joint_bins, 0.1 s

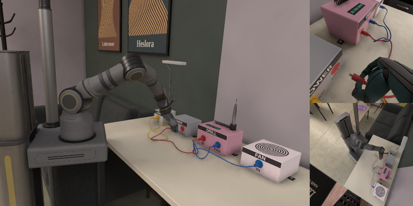R joints 24 55 57 100 99 -54 -24, 543 144 47, 27 49 -83, 24 -87 -44, 3, tips 15 28 90, 15 48 92, 5 38 53. Torso joints 538. Base. Camera 126 -905 460, 27 93 -23, 96 -27 4

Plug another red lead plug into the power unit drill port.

128 129 128 127 129 128 126 0 128 128 128 128 128 128 128 128 128 128 128 128 128
